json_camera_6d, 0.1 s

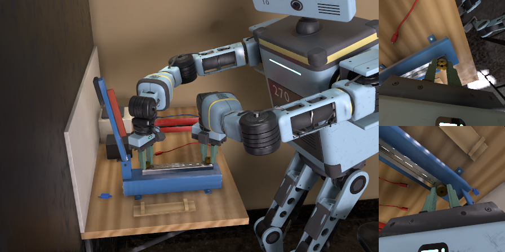R -147 126 1369, 1 90 44, -54 37 -75, 25. L 67 112 1392, 1 90 43, 84 23 -50, 24. Base. Camera 811, -1 -90 -44
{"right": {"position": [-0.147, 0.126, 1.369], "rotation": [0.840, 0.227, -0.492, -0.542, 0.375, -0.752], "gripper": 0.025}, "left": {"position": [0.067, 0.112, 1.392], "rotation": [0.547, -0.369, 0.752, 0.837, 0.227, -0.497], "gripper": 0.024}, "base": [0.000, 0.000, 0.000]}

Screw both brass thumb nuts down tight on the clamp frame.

{"right": {"position": [-0.148, 0.126, 1.369], "rotation": [0.762, 0.274, -0.587, -0.647, 0.341, -0.681], "gripper": 0.040}, "left": {"position": [0.067, 0.112, 1.392], "rotation": [0.646, -0.337, 0.685, 0.764, 0.270, -0.586], "gripper": 0.034}, "base": [0.000, 0.000, 0.000]}
